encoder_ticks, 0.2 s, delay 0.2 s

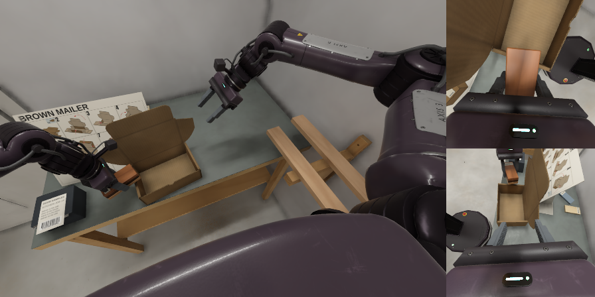R joints 96 54 -96 92 -53 36 37, 549 -119 277, 3 72 -69, 97 15 21, 60. L joints 83 58 -95 104 -70 -2 69, 482 224 118, 9 -18 -98, -91 -40 -1, 56. Torso joints 748. Base. Head -20 54. Camera 125 -25 668, 54 -20 -81, -34 -94 0
3145,2657,957,3095,1443,2458,2473,60,2997,2703,969,3226,1257,2021,2828,56,748,0,0,2048,1819,2666

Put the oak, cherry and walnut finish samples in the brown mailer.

3144,2658,957,3097,1445,2456,2472,60,3015,2559,955,3194,1252,2028,2857,40,749,0,0,2048,1819,2666
